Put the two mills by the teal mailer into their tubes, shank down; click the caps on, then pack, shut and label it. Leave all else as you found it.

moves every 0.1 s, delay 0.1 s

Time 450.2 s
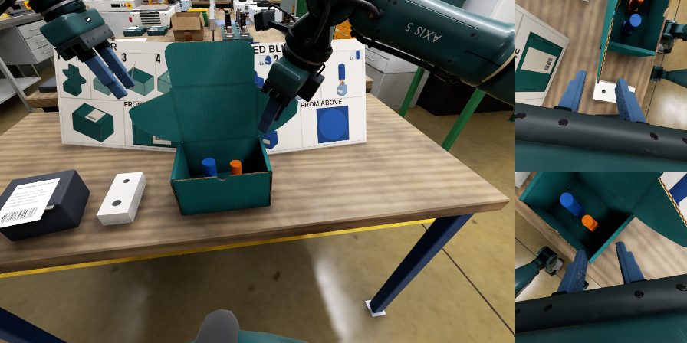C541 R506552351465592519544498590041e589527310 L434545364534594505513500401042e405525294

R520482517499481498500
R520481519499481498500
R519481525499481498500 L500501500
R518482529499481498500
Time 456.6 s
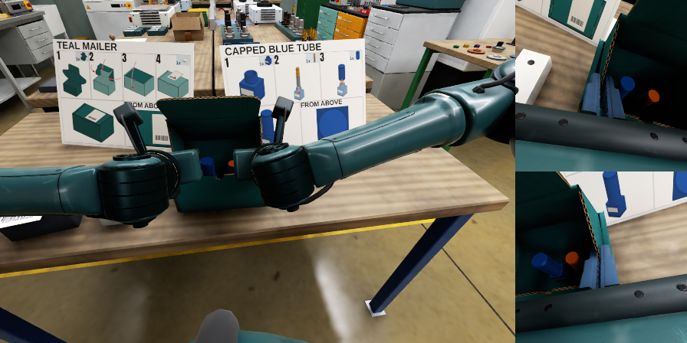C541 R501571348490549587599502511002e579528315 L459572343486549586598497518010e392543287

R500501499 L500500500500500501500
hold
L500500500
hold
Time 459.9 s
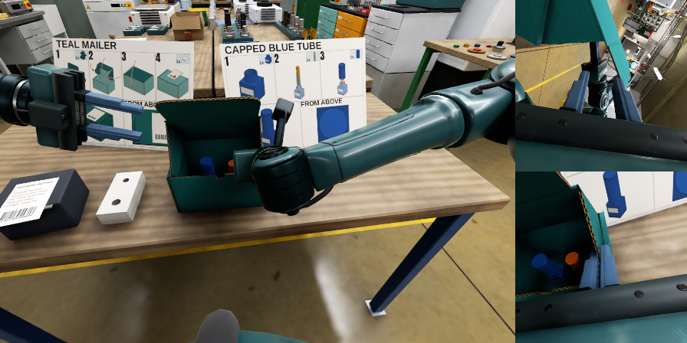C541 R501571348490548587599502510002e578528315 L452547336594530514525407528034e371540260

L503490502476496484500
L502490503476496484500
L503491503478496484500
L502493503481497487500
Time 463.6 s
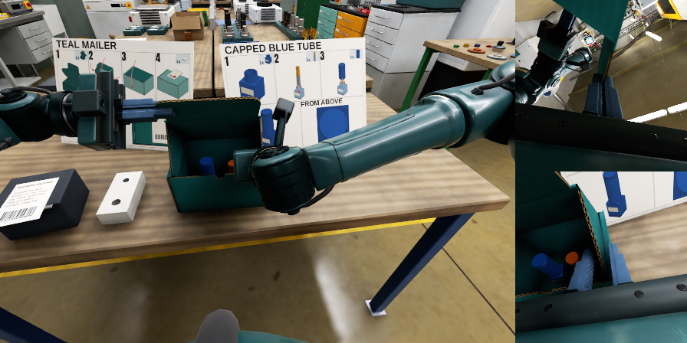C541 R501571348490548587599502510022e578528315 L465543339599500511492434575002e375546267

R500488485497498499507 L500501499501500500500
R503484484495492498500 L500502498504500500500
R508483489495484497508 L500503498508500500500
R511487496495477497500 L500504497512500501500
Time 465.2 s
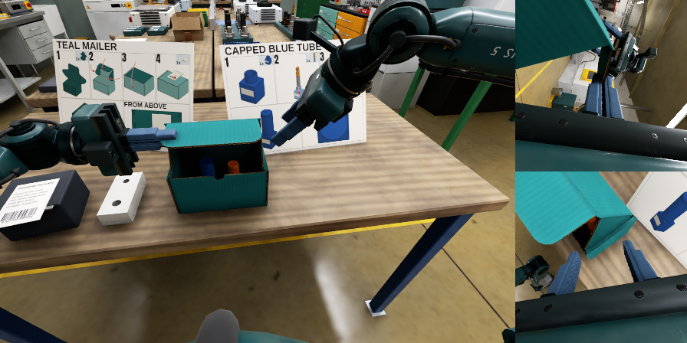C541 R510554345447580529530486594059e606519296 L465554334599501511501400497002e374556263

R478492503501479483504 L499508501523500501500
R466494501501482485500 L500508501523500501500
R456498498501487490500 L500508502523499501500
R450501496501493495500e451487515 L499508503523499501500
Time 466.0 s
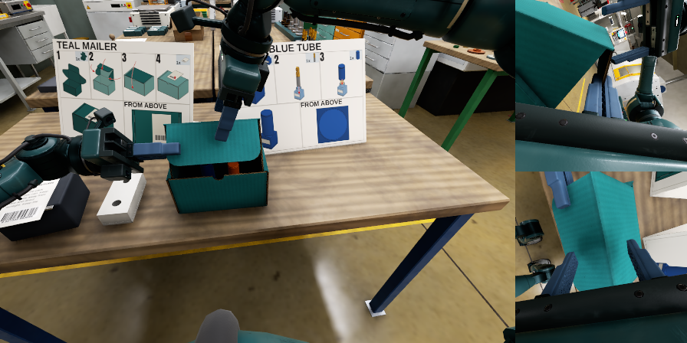C541 R480551344464592513490482598069e570509311 L465561336599501511508420440002e377564263

R481501498 L500502501506500499500
R492500499
hold
R501500500500500500500
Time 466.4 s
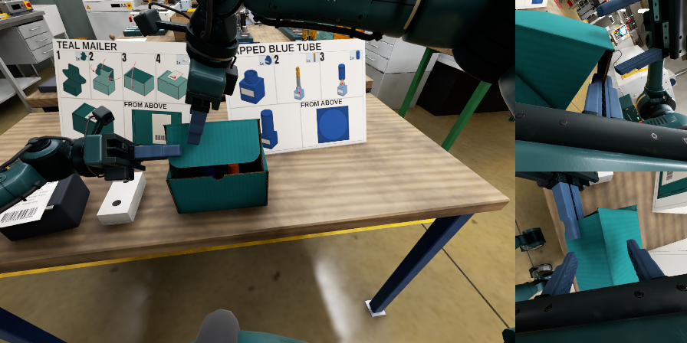C541 R471552343464592513490482598069e561509313 L465563336599501511508427433002e378565264

hold
R500503500
R500508499
R500513498
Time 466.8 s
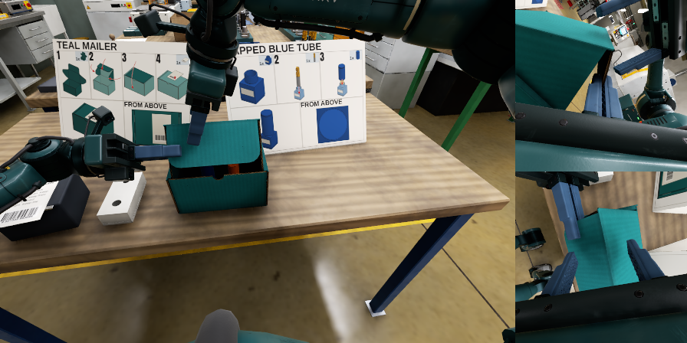C541 R471552343464592513490482598069e561509313 L465563336599501511508427433002e377565264

R500516498
R500517498
R500514499
R500510499 L501496499501499499513
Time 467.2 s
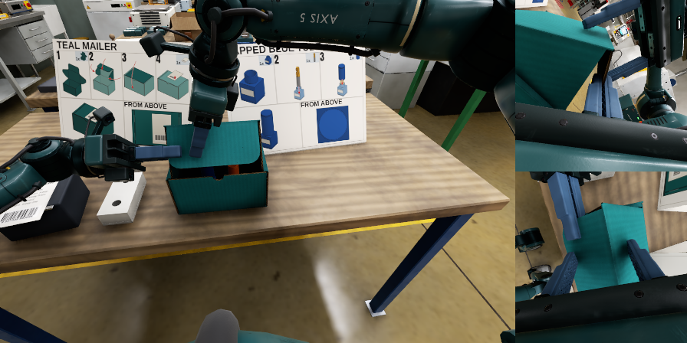C541 R471558343464592514490481598070e562511314 L465563336599502511508426433002e377565264

R500509499 L500491499501499498500
L501489498501499498522
L501489498
L500493498500499499500
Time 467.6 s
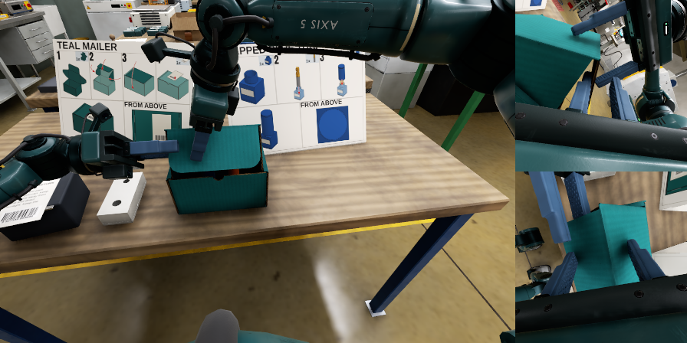C541 R471559342464592514490481598070e563512314 L465560336599501512509427432030e377565263

L500495499
L495496499
L487496498
L476497496
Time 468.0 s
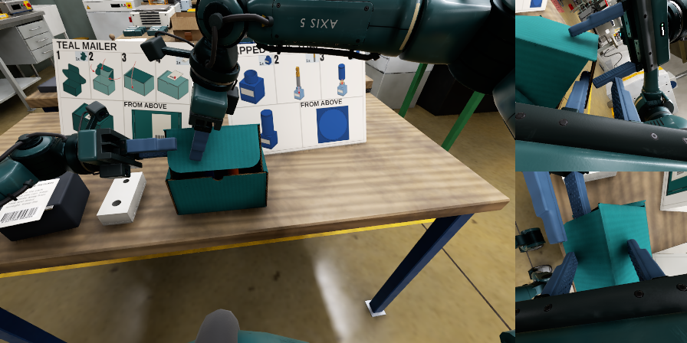C541 R470559342463592513490482598070e562512314 L464559335599501513509427433031e376564262

L467498496
L468499498505500500497
L480503503512501502500e498497497
L492508509516501504500
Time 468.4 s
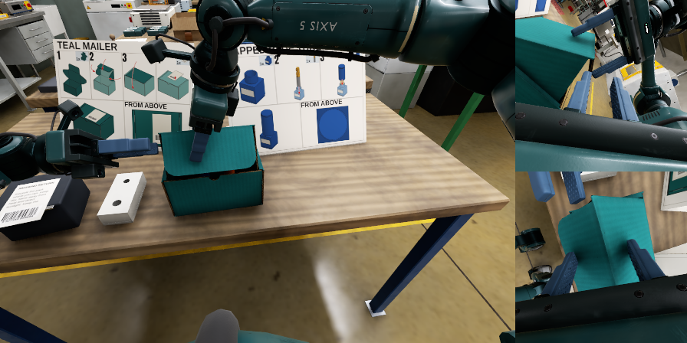C541 R471560342463592513490482598070e563512314 L453558335599500513510430429028e374563258

L498508512518501504500
L499507512519500504500
L499507511519500505500
L499508511519500505497
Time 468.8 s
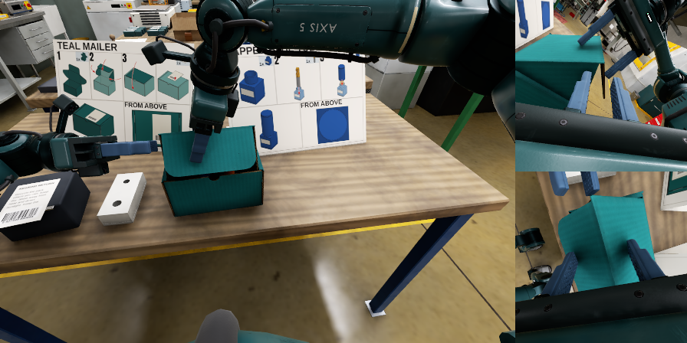C541 R471560342463592513490482598070e563512314 L452562339599503512512452413028e376564261

L499507512519501504500
L499508512518501504500
L500507512519500505500
L500506511518500504497
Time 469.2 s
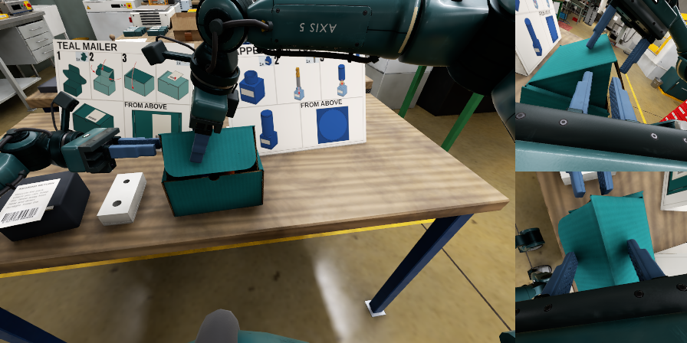C541 R471560342464592513490482598070e563512314 L452565344599506512513479403025e379567265

L499506510516500504500
L499505507512500503500
L499502504
hold
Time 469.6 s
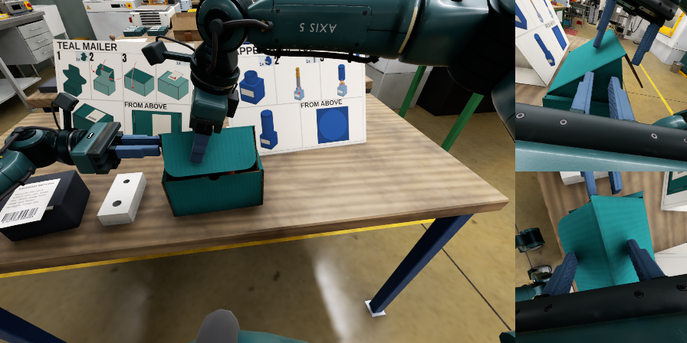C541 R471560342464592513490482598070e563512314 L451567347599509513513500401022e381569267

hold
L501500500
L501504500500498500500
L502511499500495500500
L502516499500494500500
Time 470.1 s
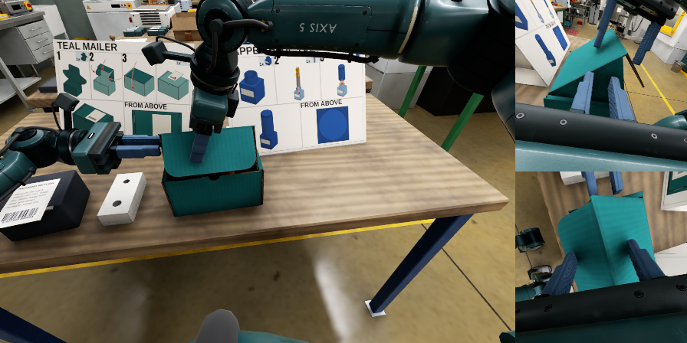C541 R471560342464592513490482598070e563512314 L451567347599509514514500401022e381569267

L502516499
R498503503499499499500 L501512500
R494504506496496499500
R491507509494495499500
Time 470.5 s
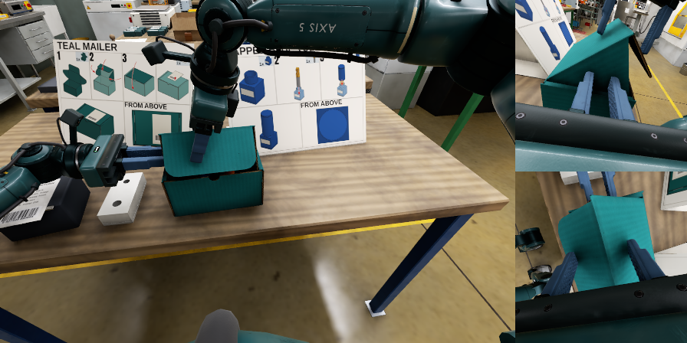C541 R470560342464592513489482598070e562513314 L452573347598509519519500402022e380572264

R491511512494496499500
R494514512495497499500 L500500500
R496515511
R498516508503500501500
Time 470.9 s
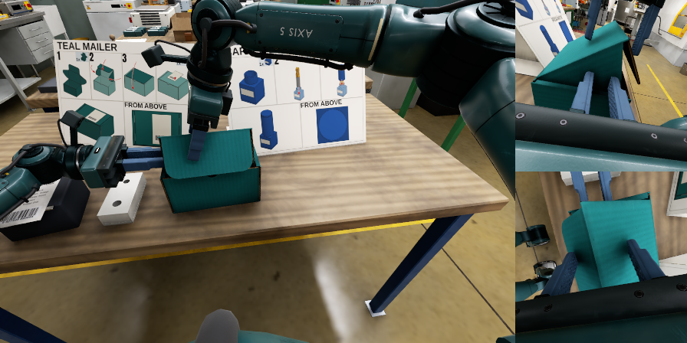C541 R468564347465594503483490598070e556517316 L452574347598509519519500402022e380572264

R499517502511500502500
R501514497516500503500
R501510494516500503500e514488495
R501505494512500502500
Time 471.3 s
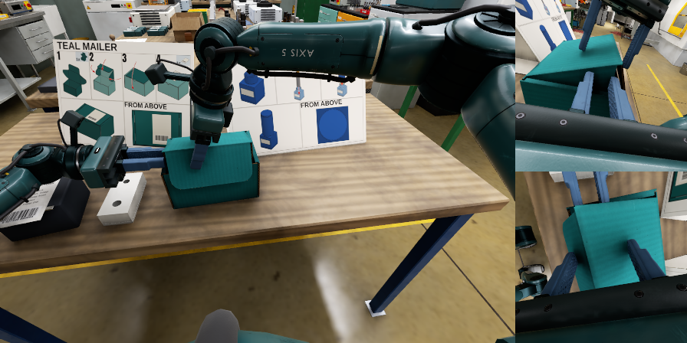C541 R467569348463591515484477596070e559518316 L452574347598509519519500402022e380572264

hold
R500501500
hold
hold
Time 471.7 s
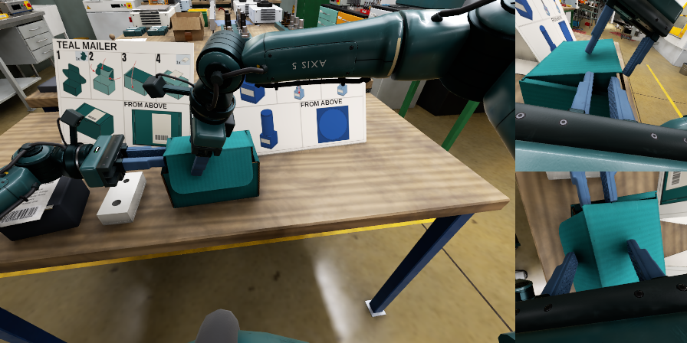C541 R467570346461589525484467593070e561514315 L452573347598509519519500402022e380572264

hold
L500504500499499502500
L500507500499499504500
L500509501499500505500e498493501
R500500501 L500508501499500505500
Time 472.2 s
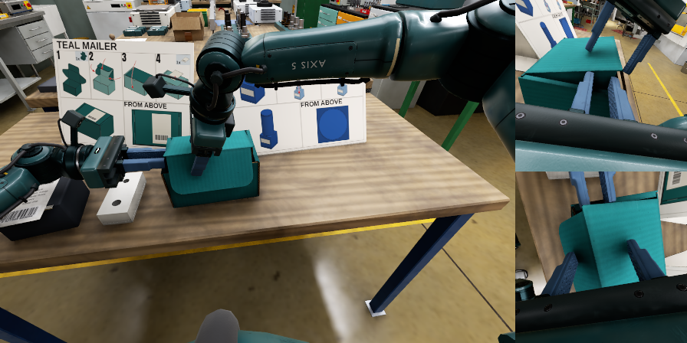C541 R467570346461589524484467593070e561514315 L452575347597512520520500402022e380571264

R500497502496500499500 L500508501
R500493504491500498500
R499490506488500498500
R499489506487499498500
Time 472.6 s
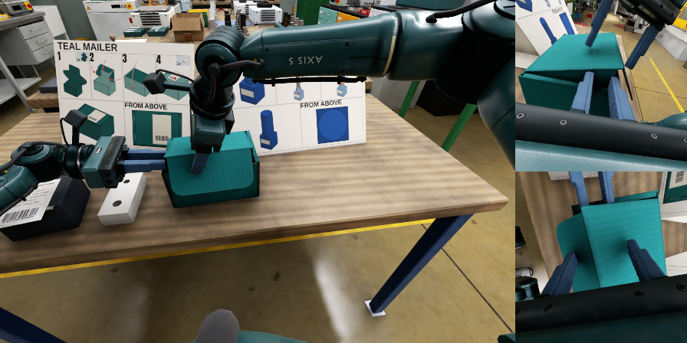C541 R467568347463591517484476596070e559516316 L452575347597515520520500402022e379570264

R499489506487499498500
R499489506488500498500
R498489506488500498500
R498489506488500498500
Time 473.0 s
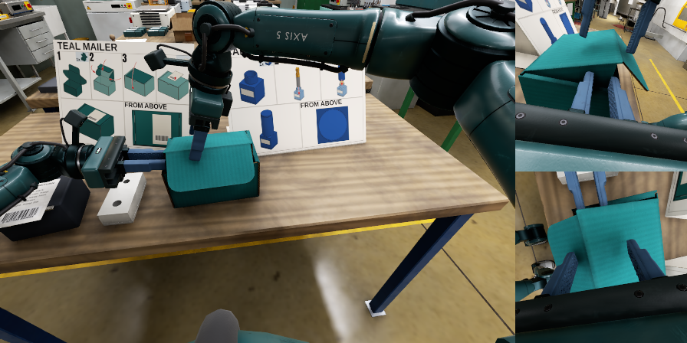C541 R467564349465594502483492598069e554517316 L452575347597514520520500402022e379570264

R498489506489500498500
R499491506491500498500
R499495504494500499500
hold
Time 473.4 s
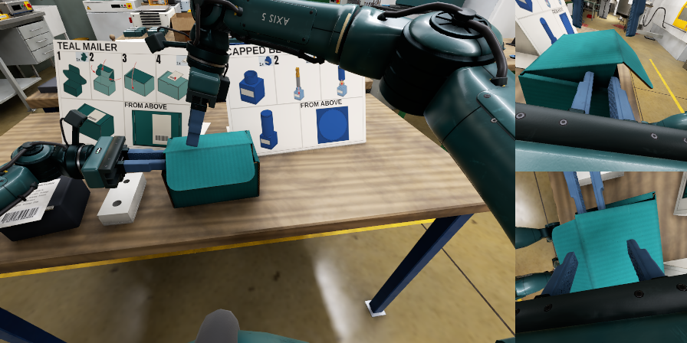C541 R467560351468594487482508598069e545519316 L452575347597514520520500402022e379570264

hold
L500508500
R500500501
hold
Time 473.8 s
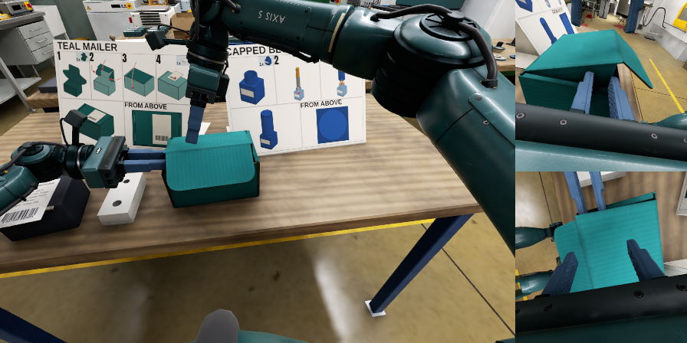C541 R467559351468593485482510598069e544519316 L452575347597514520520500402022e379570264

hold
hold
R501499496505500501540
R502498490510500501500
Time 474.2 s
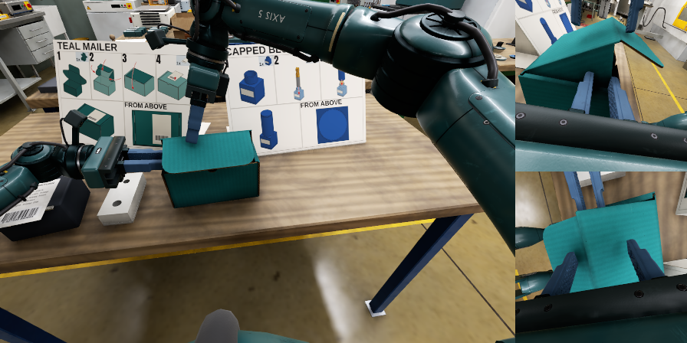C541 R467559351468593485482509598069e544519316 L452575347597514520520500402022e379570264

R503497485513500502500
R503496482514500503500
R504496482514500503500
R503497483514500503500
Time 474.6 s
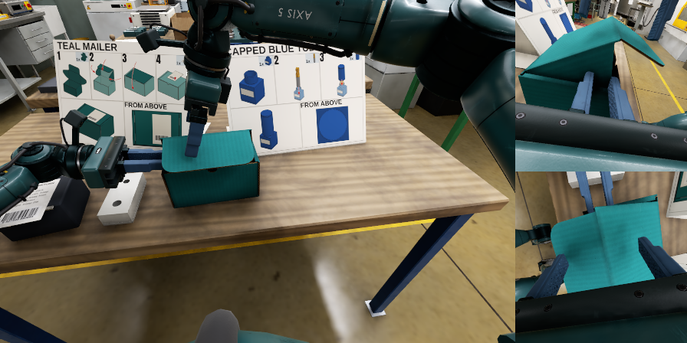C541 R468558344465593504483489598103e555514315 L452575347597514520520500402022e379570264

R502503487510499502500
R502510491506499501500
R501515497
R500516500
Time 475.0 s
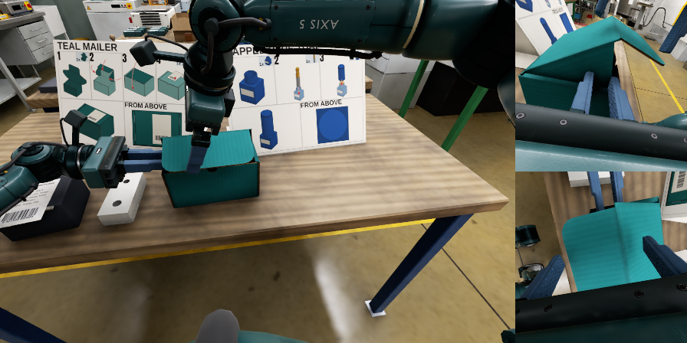C541 R469560339462591516483476595109e562510313 L452575347597514520520500402022e379570264

R498510505
R498504509500500500500
R498501511501500500500
R498502511502500500500
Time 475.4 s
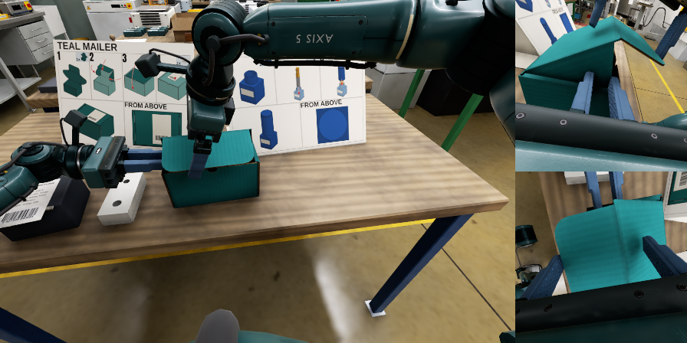C541 R468563341462591516483476595109e562512314 L452575347597514520520500402022e379570264

R498502512503500501500
R498502510
R499501507
hold
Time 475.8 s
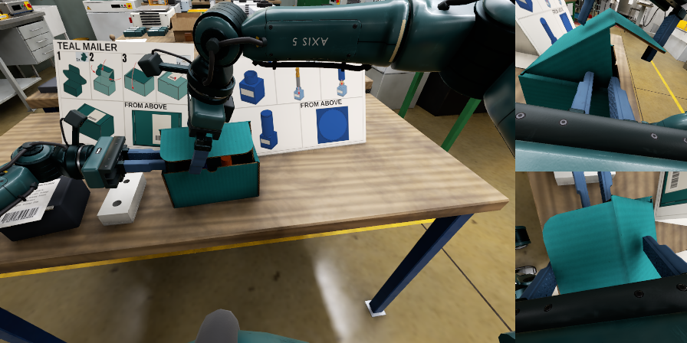C541 R468563345461590519483473595110e561513315 L452575347597514520520500402022e379570264

hold
R500501501501500500500
hold
hold
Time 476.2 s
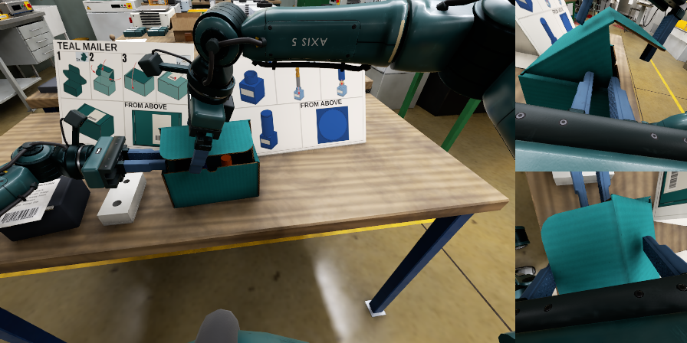C541 R468563346461590520483472594109e561513315 L452575347597514520520500402022e379570264

hold
hold
R500497499495500499500
R500493496490500498500
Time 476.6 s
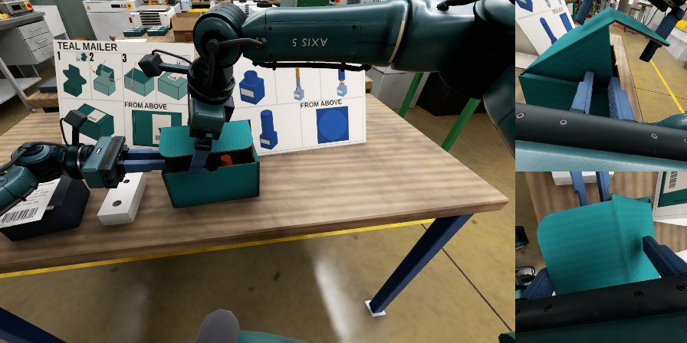C541 R468563346462591518483474595109e561514315 L452575347597514520520500402022e379570264

R500491495487500497500
R500491496486500497500
R500492497487500498500
R500494498489500498500
